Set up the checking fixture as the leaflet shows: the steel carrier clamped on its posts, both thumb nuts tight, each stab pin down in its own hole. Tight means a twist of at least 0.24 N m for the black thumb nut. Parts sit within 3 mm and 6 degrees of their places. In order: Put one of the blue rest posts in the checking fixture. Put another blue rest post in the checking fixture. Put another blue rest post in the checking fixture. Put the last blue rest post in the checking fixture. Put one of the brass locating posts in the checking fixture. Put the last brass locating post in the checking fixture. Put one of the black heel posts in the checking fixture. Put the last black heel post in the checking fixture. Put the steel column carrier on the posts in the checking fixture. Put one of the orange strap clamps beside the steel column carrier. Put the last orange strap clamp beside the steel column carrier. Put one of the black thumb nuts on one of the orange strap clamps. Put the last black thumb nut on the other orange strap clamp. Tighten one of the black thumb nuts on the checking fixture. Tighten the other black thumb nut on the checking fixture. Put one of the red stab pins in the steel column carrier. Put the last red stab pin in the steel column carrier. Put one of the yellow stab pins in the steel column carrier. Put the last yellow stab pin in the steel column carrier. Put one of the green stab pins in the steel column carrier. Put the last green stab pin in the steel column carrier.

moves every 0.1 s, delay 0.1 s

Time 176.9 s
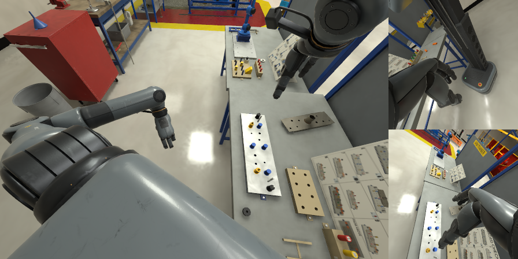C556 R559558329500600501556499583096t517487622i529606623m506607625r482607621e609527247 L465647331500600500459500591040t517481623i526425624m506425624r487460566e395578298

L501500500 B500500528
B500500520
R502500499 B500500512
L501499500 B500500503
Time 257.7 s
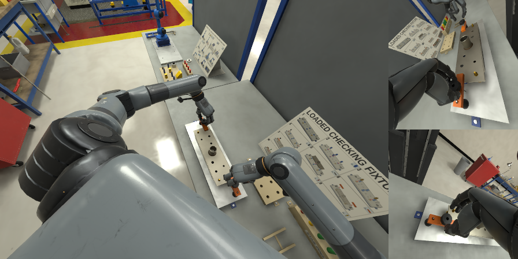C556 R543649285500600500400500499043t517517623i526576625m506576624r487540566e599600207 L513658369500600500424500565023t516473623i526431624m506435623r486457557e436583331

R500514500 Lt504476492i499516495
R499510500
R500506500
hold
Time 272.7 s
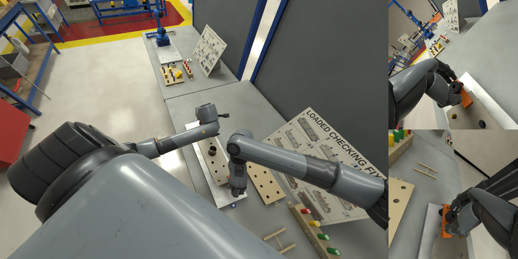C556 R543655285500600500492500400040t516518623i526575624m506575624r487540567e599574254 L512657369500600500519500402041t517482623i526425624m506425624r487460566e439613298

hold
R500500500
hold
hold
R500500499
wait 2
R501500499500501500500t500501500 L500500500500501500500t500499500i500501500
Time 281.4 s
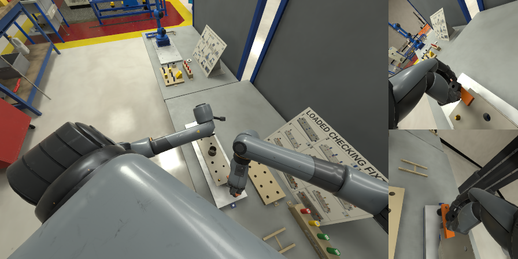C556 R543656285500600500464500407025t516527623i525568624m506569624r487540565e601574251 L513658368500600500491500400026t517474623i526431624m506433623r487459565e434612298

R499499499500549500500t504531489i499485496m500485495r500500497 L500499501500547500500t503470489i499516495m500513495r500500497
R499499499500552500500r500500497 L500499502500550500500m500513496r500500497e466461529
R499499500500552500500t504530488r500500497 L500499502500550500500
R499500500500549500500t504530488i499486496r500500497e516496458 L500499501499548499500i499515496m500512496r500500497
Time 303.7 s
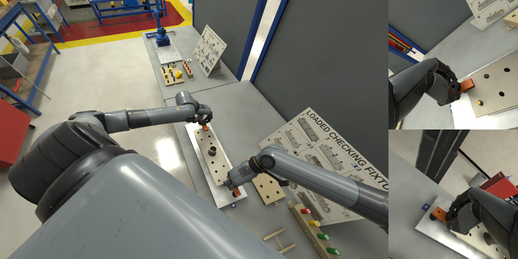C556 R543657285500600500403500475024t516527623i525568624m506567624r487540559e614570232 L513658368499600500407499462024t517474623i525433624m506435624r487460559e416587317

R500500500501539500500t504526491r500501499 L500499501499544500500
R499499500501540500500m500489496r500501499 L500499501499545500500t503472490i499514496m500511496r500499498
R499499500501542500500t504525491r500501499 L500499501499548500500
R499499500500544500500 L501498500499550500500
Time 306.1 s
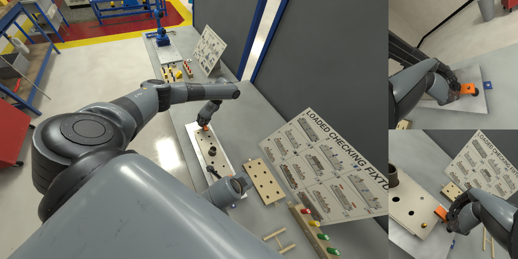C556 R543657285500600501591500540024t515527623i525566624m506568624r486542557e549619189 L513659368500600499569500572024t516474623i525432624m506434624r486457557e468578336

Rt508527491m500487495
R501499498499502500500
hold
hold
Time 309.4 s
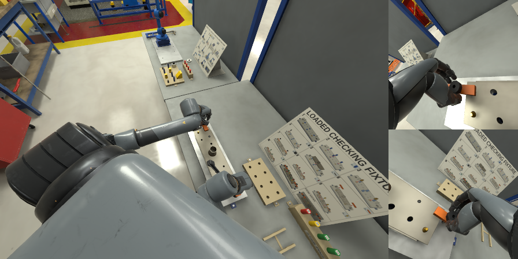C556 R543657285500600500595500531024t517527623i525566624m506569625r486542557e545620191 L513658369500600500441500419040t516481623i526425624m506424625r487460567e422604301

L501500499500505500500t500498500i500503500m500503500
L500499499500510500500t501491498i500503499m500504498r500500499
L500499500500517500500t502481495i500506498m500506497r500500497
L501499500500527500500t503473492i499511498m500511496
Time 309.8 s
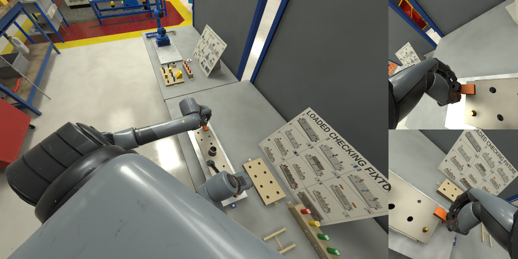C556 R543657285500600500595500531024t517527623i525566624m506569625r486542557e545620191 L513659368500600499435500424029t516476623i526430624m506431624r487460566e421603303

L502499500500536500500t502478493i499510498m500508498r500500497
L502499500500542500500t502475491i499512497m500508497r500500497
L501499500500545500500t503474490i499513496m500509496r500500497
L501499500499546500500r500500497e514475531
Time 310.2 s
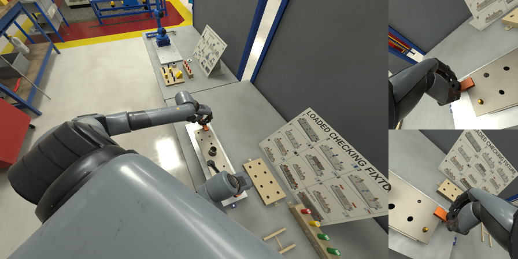C556 R543657285500600500595500531024t517527623i525566624m506569625r486542557e546620191 L513659368499600500407499464024t517473623i526431624m506434623r487460562e417590315

Rt506526491i499492497 L501498500499546500500t502475491r500500497
L502498498499545500500i499515496m500508497
L502498498499543500500t499476491r500499498
L501497497499536500500
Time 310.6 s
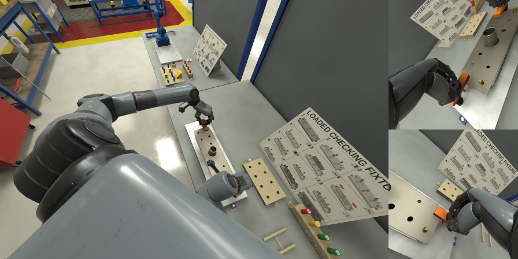C556 R543657285500600500595500531024t516527623i525566624m506569625r486542557e545620191 L513659369500600500404499528023t520472623i526430624m506434623r487460559e425583326

Rt506528490i499491498m500485494 L501497497500525500500
L501497497500515500500t497475491r500499499
L501497497500508500500
hold
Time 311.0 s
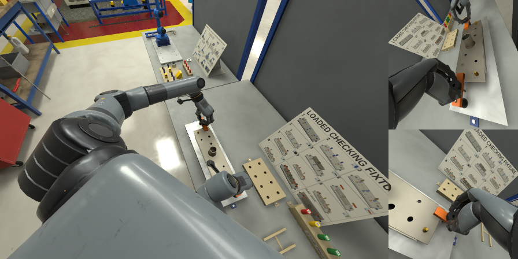C556 R542657285499600500595501531024t516527623i525566624m506569625r486542557e545620191 L513659369500600500422500562023t521472623i526429624m506435623r487458557e434583329

hold
Rt507526491 L500498497500508501500
L500498497500516501500t495476491r500499500
L500498497500523500500
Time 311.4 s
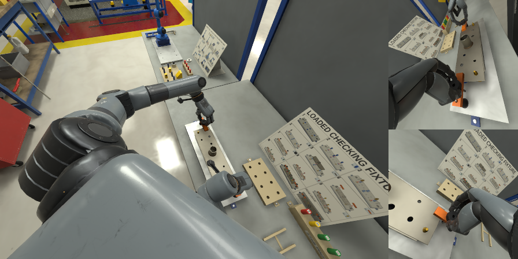C556 R543657285500600500595500531024t516527623i525566624m506569625r486542557e545620191 L513659369500600500425500566023t521471623i526429624m506435623r487458557e436583330

L500498496500527500500
L499498496500524501500
Ri499493498m500486495 L499497496500517501500
Lt493476490
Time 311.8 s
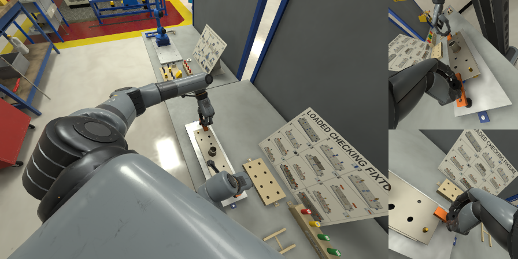C556 R542657285499600500595501531024t516527623i525565624m506569624r486542557e545620191 L513659369500600500450500587023t521472623i526429624m506435623r486457557e445583333

hold
hold
R501498498t503513497i500496499m500493498 Lt496487496i500508498m500503498
Rt500499500i500499500m500499500 Lt500500501i500500501m500501500
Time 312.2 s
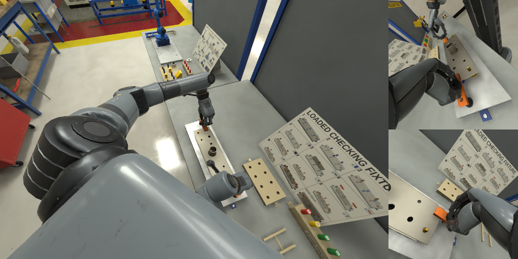C556 R542657285499600500595501531024t516527623i525566624m506569625r486542557e545620191 L513659369500600500455500589023t521472622i526429624m506435623r486457557e447583333

R501497497i500501500m500501500 L498496496t500501500i500499500m500499500
R501497497t501500500i500502500m500502500 Lt500501500i500498500m500498500
R500498498t500500499i500503500m500503500 L498497498t500500499m500498499
R499497499t500499500i500502500m500503500 L499496499500501500500t500500499i500497500m500498500
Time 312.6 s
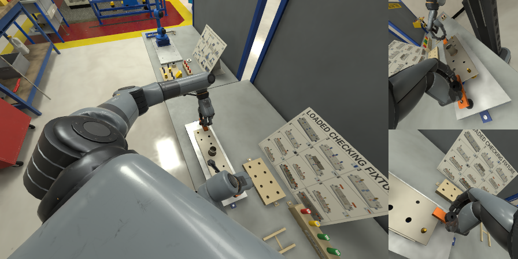C556 R543656285500600500595500531030t516523624i525568625m506570625r486542557e545620192 L513658369500600500457500590030t521476623i526427625m506433623r486457557e447583334

R500491500t500493500i501507500m500507500r500499504 L500490500t498506500i500495500m500493501r500501504
R502485499i501508500m500504500r500499505e503500502 L497482500t496508500i500497500m500492501r500501505
R513483496t500496500i501505500r500499505 L484476499t497506501i500499500m500494501r500501505
R525484491500502500500r500499505 L469474498t498502501r500501505
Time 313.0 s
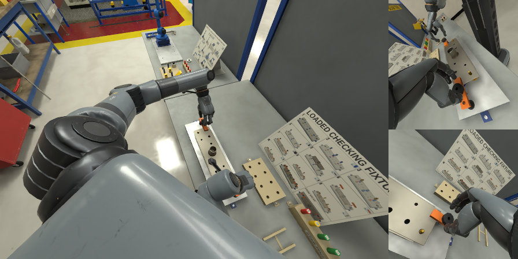C556 R544651285499600500595501531042t516518623i526576625m506576625r487541561e545620192 L512652368500600500457500590041t518482623i526423625m506425624r487458561e444581334

R537488487500505500500r500499505 L456479497r500501504e459482495
R545492485500506500500 L449485496r500501503
R549495484500507499500 L447490496500499500500r500501502
R550496484500508499500e514494485 L447492496
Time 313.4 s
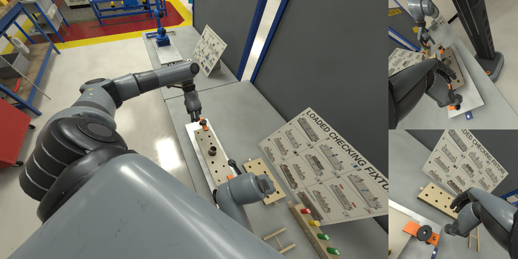C556 R561647279499600500597501524042t516517623i526577625m506576625r487540566e550619187 L493644367500600500457500590043t517483624i526424625m506424624r487459566e428574332

R549497483500508500500e515494486 L446493496
R549498484500507500500 L446494496
R549498484500507499500 L450499497
R549497484500508499500 L456504497
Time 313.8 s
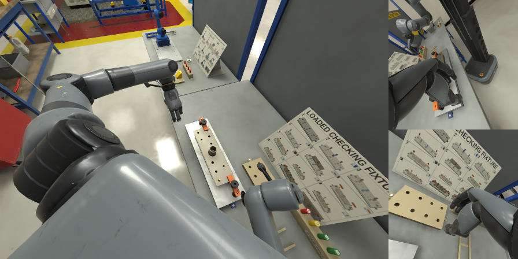C556 R582646272499600500599501513042t516517623i526577625m506576625r487540566e555616180 L469641366500600501456500590042t517483624i526424625m506424624r487460566e412566326

R550498484500508499500 L470510498
R549500484499507499500e512495494 L485512500
R545505485499505499500e513495494 L495509500
R539509488500504500500e510495494
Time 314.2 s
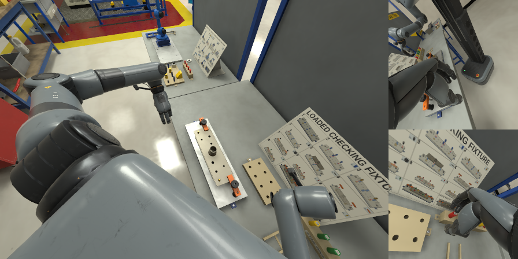C556 R603645265500600500600500502042t516517623i526577625m506576625r487540566e559614177 L459645365501600500456500590042t517483624i526424625m506424624r487460566e407563322

R525512491
R512511495500501499500
R504507498
hold
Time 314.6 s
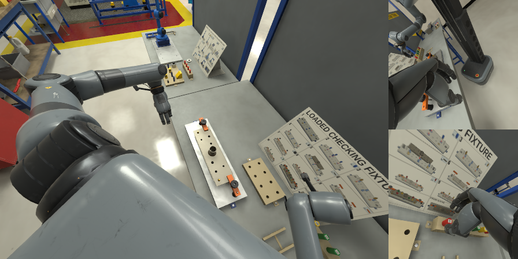C556 R612650262500600500600500500042t516518623i526577625m506576625r487540566e562613175 L458646365500600500456500590042t517483624i526424625m506424624r487460566e407563322

hold
hold
R499506496t501503500i500497500m500497500
R499511492t501505500i500495500m500495500
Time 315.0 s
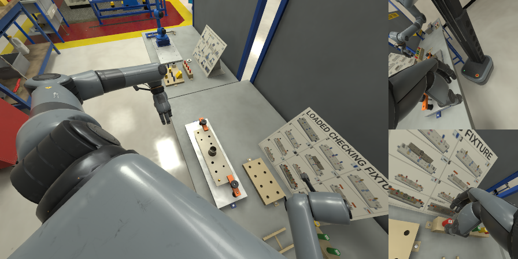C556 R612650262500600500600500499042t516518623i526576625m506576625r487540566e562613175 L458646365500600500456500590042t517483624i526424625m506424624r487460566e407563322

R499516492
R499519496t500507499m500497499
R499518498t500501500i500499500m500499500
R500512500t500504499i500497499m500497499
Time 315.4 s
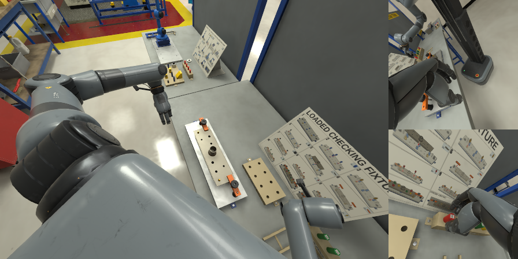C556 R612658259500600500600500499031t517524623i526572625m506571624r487540566e560612173 L458646365500600500456500590042t517483624i526424625m506424624r487460566e407563322

R500506500t500498500i500499500m500501500
Rm500501500
R500500500
hold
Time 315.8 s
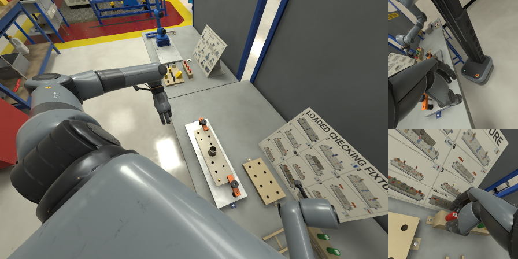C556 R612660259500600500600500499032t517523623i526571625m506571624r487540566e559612172 L458646365500600500456500590042t517483624i526424625m506424624r487460566e407563322

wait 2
Rt500503500i500495500m500496500
hold
Rt500503500i500495500m500495500
Rt500503501i500495500m500496500
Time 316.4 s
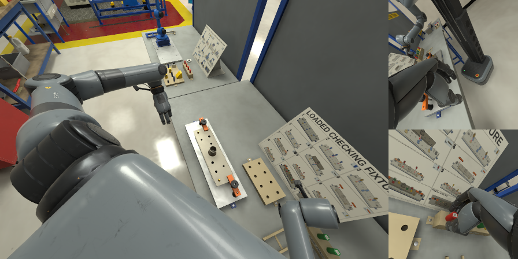C556 R612660259500600500600500499026t517525623i525566625m506567624r487540566e559612172 L458646365500600500456500590042t517483624i526424625m506424624r487460566e407563322

Ri500495500m500496500
Rt500503500i500495500m500495500
Rt500505500i500495500m500495500
Rt500505500i500496500m500495500
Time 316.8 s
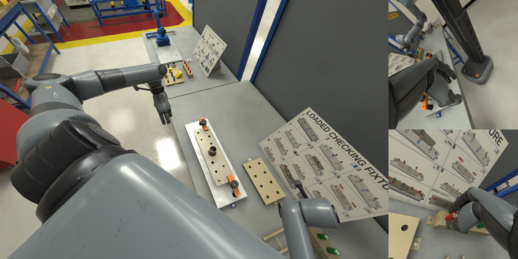C556 R612660259500600500600500499017t517528624i525561625m506562624r487540566e559612172 L458646365500600500456500590042t517483624i526424625m506424624r487460566e407563322

Rt500505500i500499500m500496500
Rt500504499i500497499m500499499
Rt501510497i500494498m500496498r500500498
Rt501511496i499493497m500495497r500500497
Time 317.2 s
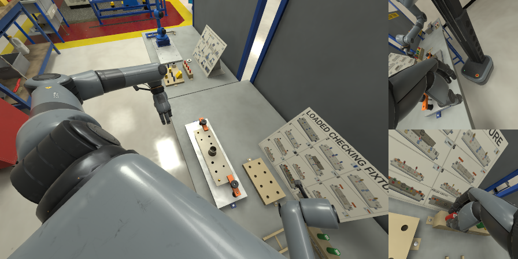C556 R612660259500600500600500499013t517531624i525559625m506560625r487540566e559612172 L458646365500600500456500590042t517483624i526424625m506424624r487460566e407563322

R500496500r500500497
R500487500t501512497i499492498m500493498r500500497
R500479500m500494498r500500497
R500474499t501513497r500500497e505499500
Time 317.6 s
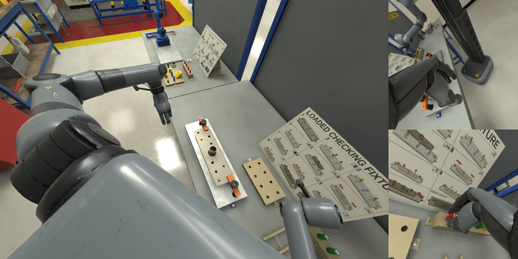C556 R612657259500600500600500499011t517531623i525558625m506559624r487540562e559612172 L458646365500600500456500590042t517483624i526424625m506424624r487460566e407563322

R498473502e506500502
R495475507r500501497e505503508
R487480519500497500500e505506515
R476486533500492500500e507508523
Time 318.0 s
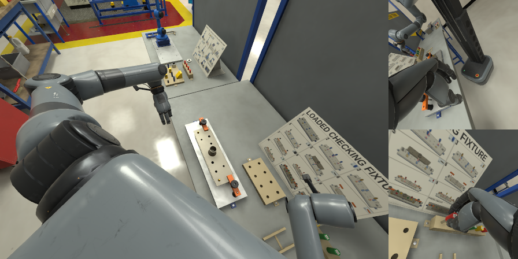C556 R610646261500600500600500500011t516531624i524558625m506559625r487541559e561612174 L458646365500600500456500590042t517483624i526424625m506424624r487460566e407563322

R467491544500485500500t502513496r500501498e510508527
R463495550500478500500e512507528
R461496550500474500500t502515495i499492497m500493497r500501499e512505527
R459497549500473501500t502516495i499491497e511504528
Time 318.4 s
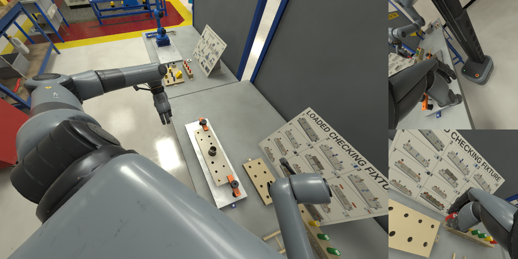C556 R596642280501600500597499525011t517532624i524558625m506559624r487542557e565615184 L458646365500600500456500590042t517483624i526424625m506424624r487460566e407563322

R457497548501473501500t502517494m500492496e511503529
R455497546501472501500
R454497545501472501500i499490496
R452497544501472501500
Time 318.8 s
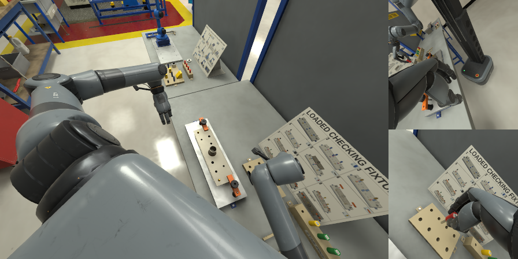C556 R578641301501600500579500561010t517532623i524558625m506559624r486542556e570617197 L458646365500600500456500590042t517483624i526424625m506424624r487460566e407563322

R450497541501472501500
R449497539500472501500e505497535
R447498537500472501500e504495536
R446497536501472501500e500495536
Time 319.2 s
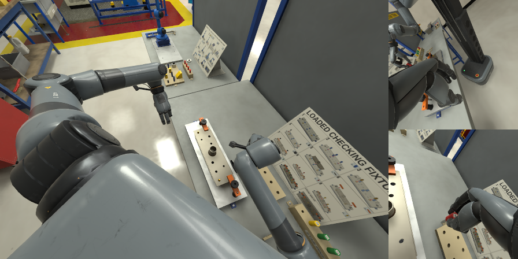C556 R557640318501600500548500588010t517532623i524558625m506559624r486542556e572617212 L458646365500600500456500590042t517483624i526424625m506424624r487460566e407563322

R445497534501472501500e496494536
R443497532501473501500e497491538
R442497530501474501500e508482544
R442498528501475501500e512475548
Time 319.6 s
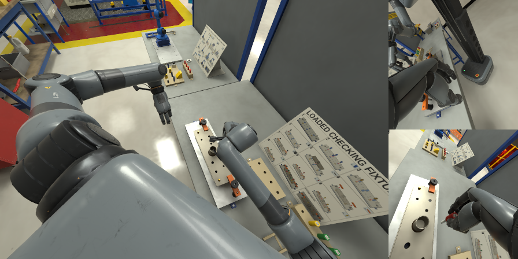C556 R533639333501600500510500600010t517532623i524558625m506559624r486542556e571614228 L458646365500600500456500590042t517483624i526424625m506424624r487460566e407563322

R447502524500480501500e499479541
R454507520500488502500e484489530
R466510515500494502500
R480512508501497501500
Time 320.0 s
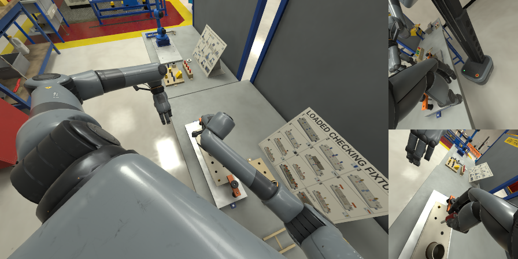C556 R511640343501600500485500599010t517532623i524558625m506559624r486542556e570605246 L458646365500600500456500590042t517483624i526424625m506424624r487460566e407563322

R491510503
hold
hold
Rt503517495i499491497
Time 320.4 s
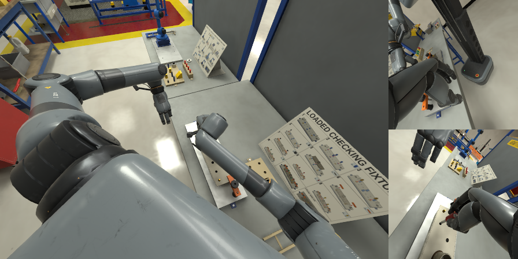C556 R508643344500600500483500599010t517532623i524558625m506559624r486542556e567605249 L458646365500600500456500590042t517483624i526424625m506424624r487460566e407563322

hold
R500501500
R500503500
R501505501
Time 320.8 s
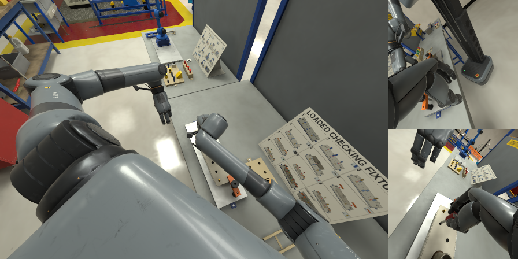C556 R508644344500600501484499599010t517532623i524558625m506558624r486542556e567605248 L458646365500600500456500590042t517483624i526424625m506424624r487460566e407563322

R501506501
R501506500
R500505500
R500505500
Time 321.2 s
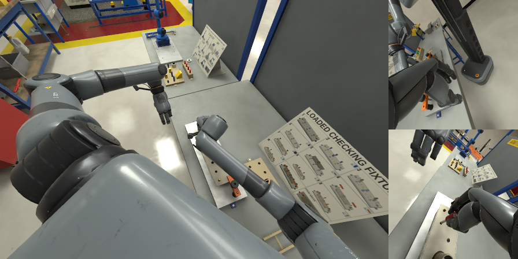C556 R508646345500600501483499599010t517532623i524558625m506558624r486542556e567606248 L458646365500600500456500590042t517483624i526424625m506424624r487460566e407563322

R500506499
R500506499
R500506500
R500505500
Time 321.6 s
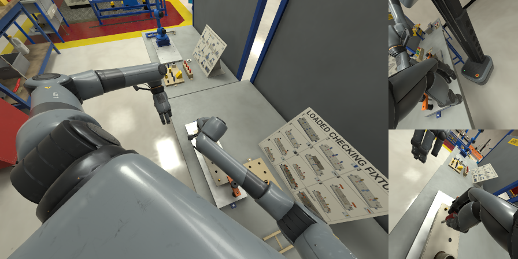C556 R508649345500600501483499599010t517532623i524558625m506558624r486542556e566606247 L458646365500600500456500590042t517483624i526424625m506424624r487460566e407563322

R500505499
R500506499
R500506500
R500505500
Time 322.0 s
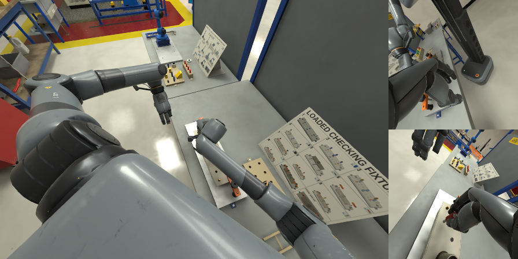C556 R508652345500600500484500599010t517532623i524558625m506558624r486542556e566607247 L458646365500600500456500590042t517483624i526424625m506424624r487460566e407563322

R500505500
R500506500
R500506500
R500505500
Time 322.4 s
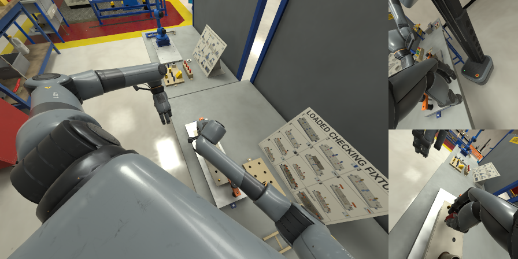C556 R508654345500600501484500599010t517532623i524558625m506558624r486542556e565607247 L458646365500600500456500590042t517483624i526424625m506424624r487460566e407563322

R500505500
R500506499
R500506499
R500506500
